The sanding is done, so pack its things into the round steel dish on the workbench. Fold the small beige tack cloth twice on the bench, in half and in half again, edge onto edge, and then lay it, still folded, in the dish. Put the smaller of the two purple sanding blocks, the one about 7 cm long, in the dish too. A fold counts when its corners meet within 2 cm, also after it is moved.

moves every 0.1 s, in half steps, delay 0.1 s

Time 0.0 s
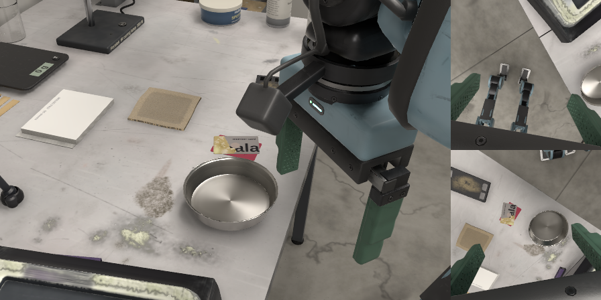C539 R528558414500600500544500410110e568521478 L524579325500600500457500590110e571537265

hold
R493508505500502500500
R484522513500508500500
R470542525500514500500
R457560535500520500500
R448572540500524500500e483538522
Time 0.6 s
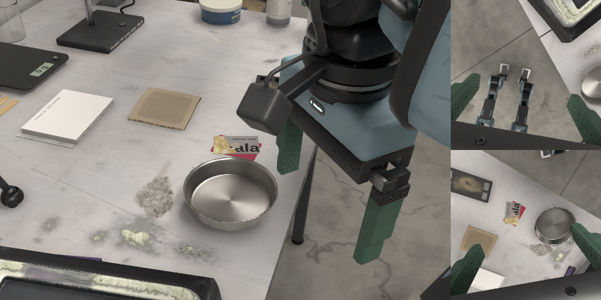C539 R523565418500600500537500407110e567525480 L524579325500600500457500590110e571537265

R444576545500524500500e484536520
R444576545500524500500e484536518
R441578545502526501500e483532515
R441578545502526501500e484528510
R443576547502526501500
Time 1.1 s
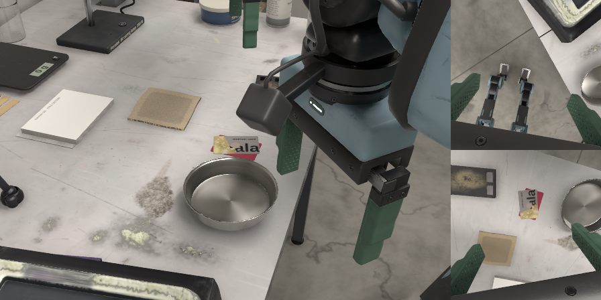C539 R507586431500600500514500401110e561535485 L524579325500600500457500590110e571537265

R442578548502528501500
R441576545500526500500
R440578547500526500500
R442578548502526501500
R443576547502526501500
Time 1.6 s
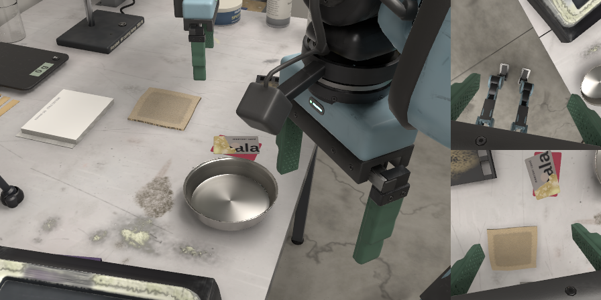C539 R491608443501600500488500401110e555543487 L524579325500600500457500590110e571537265

R445574543502526501500
R454562535500522503500
R466544527500516503500
R479522517
R492508507500502500500
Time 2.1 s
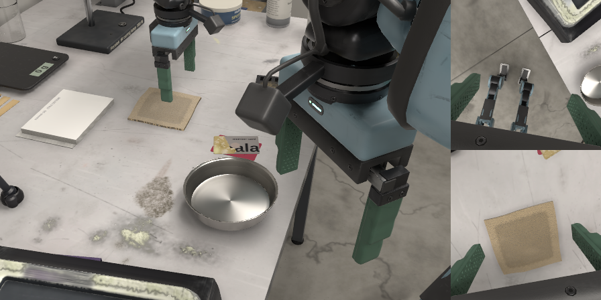C539 R479624453500600500469500405110e547553487 L524579325500600500457500590110e571537265

hold
hold
R499510514499500502460
R495522532496500502460
R492534552490502503460
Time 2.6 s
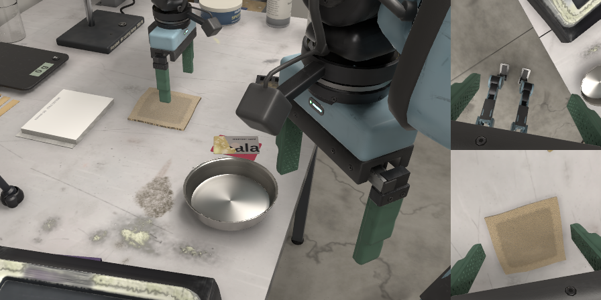C539 R478626456500600499469499405100e546553487 L524579325500600500457500590110e571537265

R492544565489502504460
R493548563490500503460
R495548552493500502460
R496542530496500502500
R499534512
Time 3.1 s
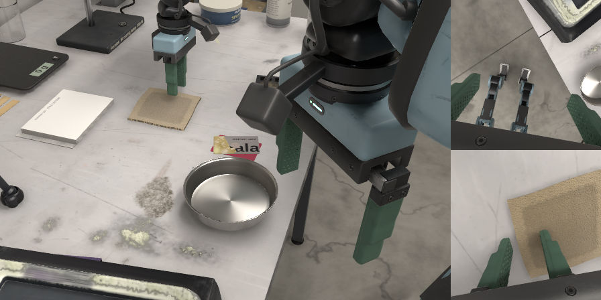C539 R476638471497600491468490406028e548555489 L524579325500600500457500590110e571537265

R500520500
hold
hold
hold
R500504497503500500493
R499502494508500496489
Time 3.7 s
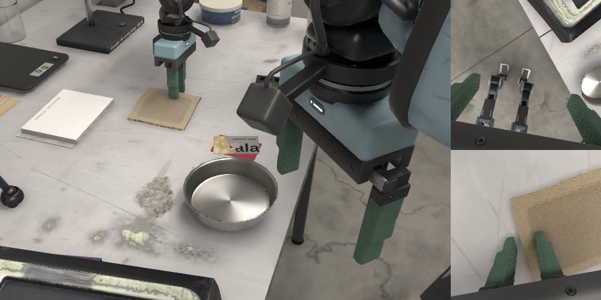C539 R476641471497599491469490406024e548556489 L524579325500600500457500590110e571537265

R499502492519500492500
R499502492529500490495
R498500493534500489500
R497500495534500489495
R497502495527500491500
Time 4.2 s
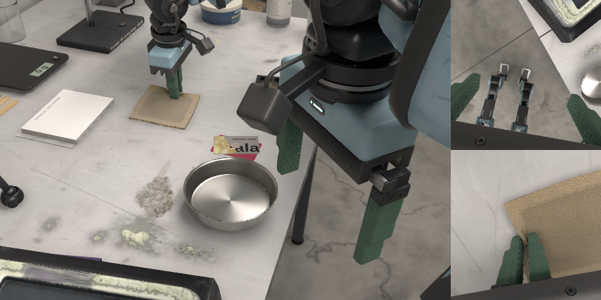C539 R476640470503599510469511406008e543562488 L524579325500600500457500590110e571537265

R498502493518500494500
hold
R500500497503500500500
R496488492504502501490
R492474484507504498500
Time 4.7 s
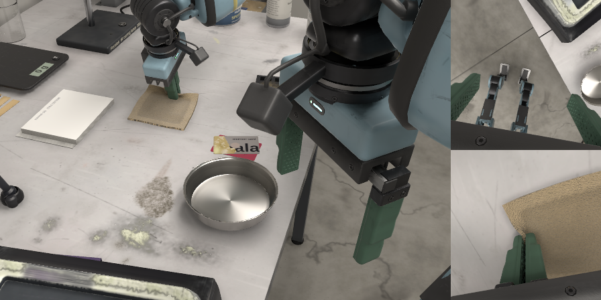C539 R475640469508597524470525408003e540572487 L524579325500600500457500590110e571537265

R487464472510504497500
R484464465511506496500
R486474466511504496500e463560466
R490484471511502496500e467520471
R490488474510502497500e471492479
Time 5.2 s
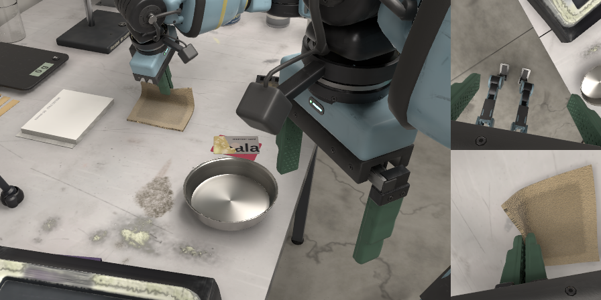C539 R472632462512594531467533412002e533589481 L524579325500600500457500590110e571537265

R490490477510502497500e474482482
R491492475510502497500e474478482
R490492474511500496500e471470479
R493496479510500497500e475474483
R497496490
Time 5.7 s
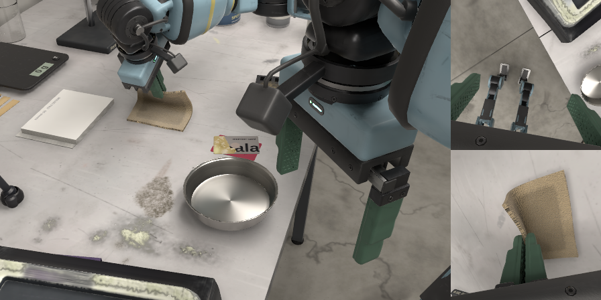C539 R470630455515591538467541415002e525584475 L524579325500600500457500590110e571537265

R501500498501500498500
hold
hold
R498500499
hold
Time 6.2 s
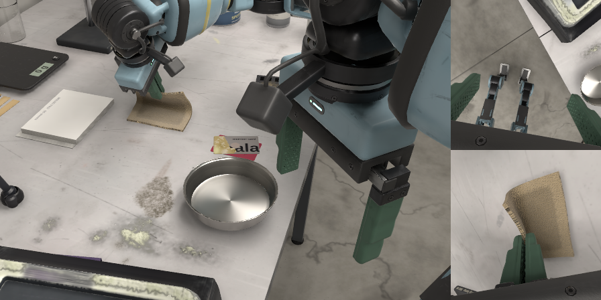C539 R470630454516590541467544417002e524582474 L524579325500600500457500590110e571537265

R499500494503500500500
R497502485507500498500e486490486
R491506475508500496500e474484475
R489508469511500496500e469484468
R490516467514500496500e465494460
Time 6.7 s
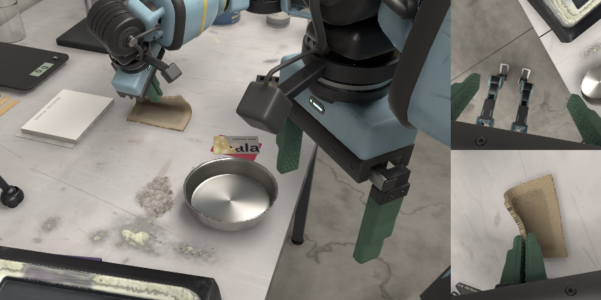C539 R468630450518588545468548418002e521581471 L524579325500600500457500590110e571537265

R489522469512500497500e472502465
R491526475507500498500
R494526482504500498500
R496516489501500498516
R499508494
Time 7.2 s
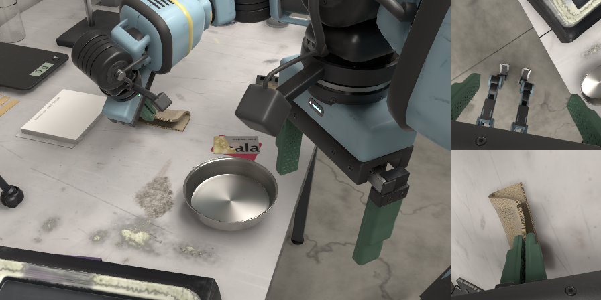C539 R466636443520583552469556423002e514581463 L524579325500600500457500590110e571537265

R500500497e500490500
R500498497e500488500
R498490493e497486495
R494476485e491482488
R492468481500506503504e491476488
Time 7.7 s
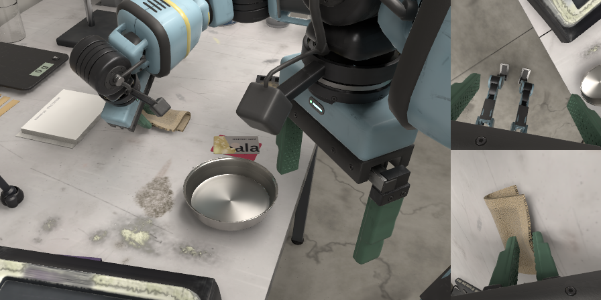C539 R466637442521583552470556423018e513580461 L524579325500600500457500590110e571537265

R494470485497516508500e493476492
R498476493494524511500e498476499
R502486501493530512500e505480509
R503496505494532513500e509490515
R502498507494532513500
